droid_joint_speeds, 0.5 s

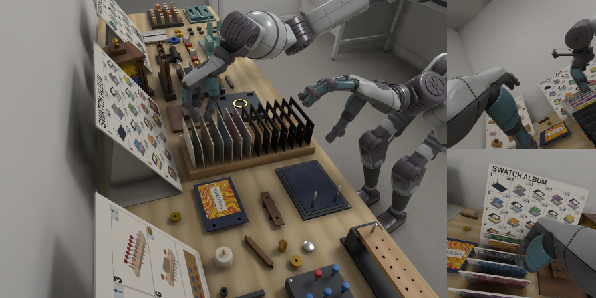R joints 86 18 -39 77 24 -79 59, 977 -92 113, 12 28 -95, 93 -37 0, 0, tips 22 44 153, 24 73 155, 9 54 93. L joints 56 44 -31 124 -10 -45 57, 795 173 217, 81 -13 -57, -56 10 -82, 119, tips 21 22 147, 30 -138 148, 6 -139 149. Torso joints 410. Base. Camera 1245 590 650, -33 -66 -67, -89 45 -1

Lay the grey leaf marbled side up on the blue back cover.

[-0.01, 0.00, 0.00, 0.00, 0.00, 0.01, 0.00, 1.00, 0.000, 0.008, 0.000, 0.000, -0.007, 0.000, 0.000, 0.000, 0.000, 0.00, 0.00, 0.00, 0.00, 0.00, 0.00, 0.00, 0.00, 0.000, 0.000, 0.000, 0.000, 0.000, 0.000, 0.000, 0.000, 0.000, 0.000, 0.000, 0.000, 0.000]
